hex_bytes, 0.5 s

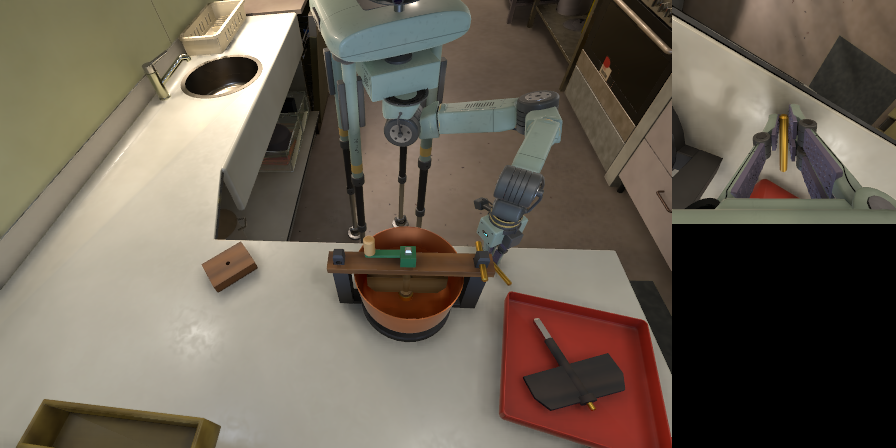R 293 758 479, 0 100 0, 92 0 38, 11. Base. Camera 1672, -9 77 63, 99 12 0

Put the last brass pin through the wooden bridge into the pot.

86F74E5A9803801857F2E800800800
